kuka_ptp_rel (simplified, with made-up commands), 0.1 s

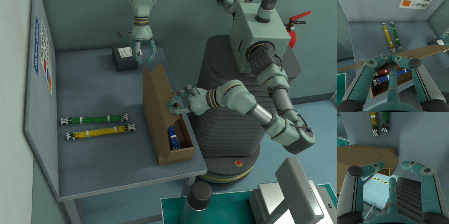R joints 122 -7 -126 54 -47 80 -52, 556 133 229, -3 38 -93, -33 -88 -35, 44, tips 0 -30 146, 26 15 146, -26 14 147. L joints 121 97 -93 120 -104 71 -55, 449 439 273, 78 -27 -56, 18 -77 62, 0, tips 0 5 146, 4 -4 145, -11 -6 145. Torso joints 268. Base. Camera 581 1145 1077, -11 -64 -76, -99 6 9

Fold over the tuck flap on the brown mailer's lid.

R: GRIP(43.9)
L: PTP_REL {A1 1.33, A2 3.82, A3 -3.99, A4 2.78, A5 -2.01, A6 -6.71, A7 0.12}
L: GRIP(31.7)
